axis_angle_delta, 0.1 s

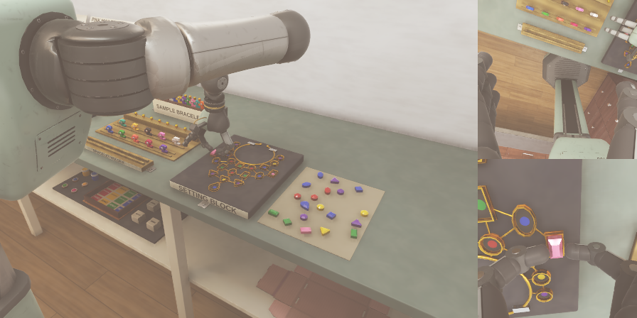R 547 -166 32, 2 6 -100, 23 97 6, 14, tips 0 -17 129, 23 96 134, 0 15 131, -23 96 134. L 542 142 495, 0 0 -100, 0 -100 0, 126, tips 0 76 145, 23 -74 147, 0 -74 147, -23 -74 147. Base. Camera -313 -558 589, 80 29 -53, 33 -94 -1

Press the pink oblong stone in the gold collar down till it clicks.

right position: 0.0 0.0 0.0; gripper: 1.4; thumb: 0.0 0.1 0.0; index: 0.0 0.5 -0.4; middle: 0.0 0.0 0.0; ring: 0.0 0.5 -0.4
left position: 0.0 0.0 0.0; rotation: -0.62 -0.78 0.09 0.1
base: 0.0 0.0 0.0
